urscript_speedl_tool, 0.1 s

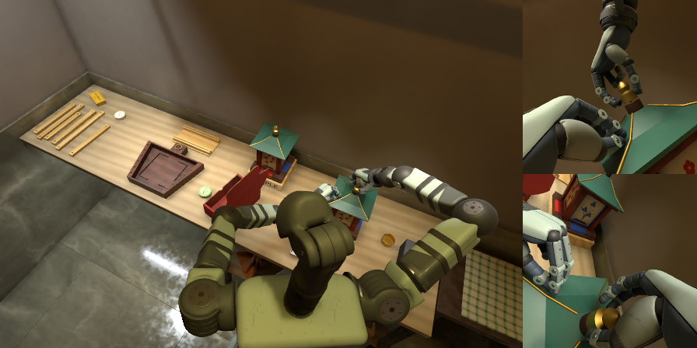R 396 967 694, -3 100 -3, -29 2 96, 30, tips 11 17 104, 21 59 105, 5 59 105, -9 36 47. L 330 1013 682, 77 61 21, -41 71 -57, 0, tips 14 -38 104, 21 -44 105, 6 -41 106, -8 -35 51. Base. Camera 1204, 3 79 61, 100 -3 0

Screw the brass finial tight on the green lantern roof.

speedl(in_tool([0.002, 0.002, 0.003, 0.02, -0.02, -1.88]), a=5) # right
rq_move(161) # right
set_thumb([0.000, 0.000, 0.000]) # right
set_index([0.000, 0.000, 0.000]) # right
set_middle([0.000, 0.010, 0.000]) # right
set_ring([0.000, 0.000, 0.000]) # right
speedl(in_tool([0.000, 0.000, 0.000, 0.00, 0.00, 0.00]), a=5) # left
rq_move(255) # left
set_thumb([0.000, 0.000, 0.000]) # left
set_index([0.000, 0.000, 0.000]) # left
set_middle([0.000, 0.000, 0.000]) # left
set_ring([0.000, 0.000, 0.000]) # left
set_base([0.000, 0.000, 0.00])
